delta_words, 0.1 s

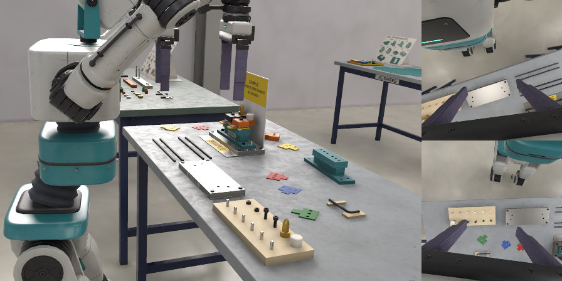R 61 216 1204, 0 100 0, -20 0 98, 128. L -132 248 1451, 0 100 0, -20 0 98, 128. Base. Camera 546, 1 28 96, 100 -5 0

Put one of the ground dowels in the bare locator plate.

R right 0 L right 0 tipaway 0
